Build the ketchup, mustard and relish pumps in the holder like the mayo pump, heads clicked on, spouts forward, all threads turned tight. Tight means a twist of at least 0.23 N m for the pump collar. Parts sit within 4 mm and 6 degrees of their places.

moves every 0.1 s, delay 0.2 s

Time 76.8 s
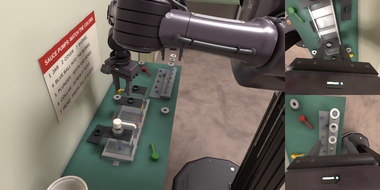C539 R535641490502598517600500491069e579541526 L481632415501600503413499549042e500538346

R501499499 L484506488503466500500
L484507488503466500500
L483508488503466500500
L483509489503467501500e500510491
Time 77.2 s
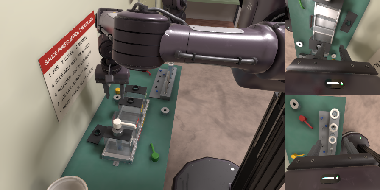C539 R535641490502598517600500491069e580542526 L473635411499600508400500499042e499544339

L483510488502466502500
L483511488502467502500
L484514488502468502500
L485516488502470502500
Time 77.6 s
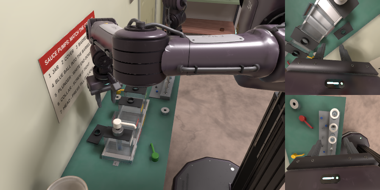C539 R535641490502598517600500491069e580542526 L465639406494599510414500449042e499549334

L487519489502473502500
L488522491502477502500
L491526493501482501500
L494527494500487501500
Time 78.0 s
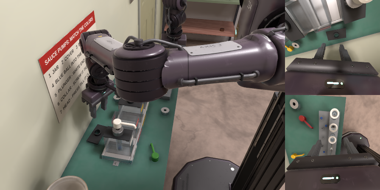C539 R535641490502598517600500491069e580542526 L458648401486599508449500414042e500557333

L497525496500492501500
L499519498500496501500
L499513498
L500507498501499500500
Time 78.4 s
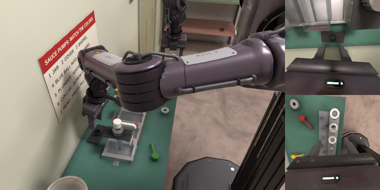C539 R535641490502598517600500491069e580542526 L455658399484599506464500407042e500563335

hold
hold
hold
hold
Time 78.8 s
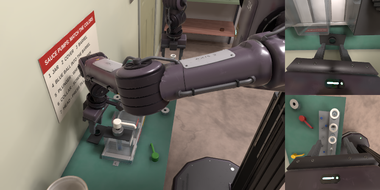C539 R535641490502598517600500491069e580542526 L455662399484598506467500406042e500565335

L501504500
L502508500
L502512499499500501500
L501513499
L501511499500500500500
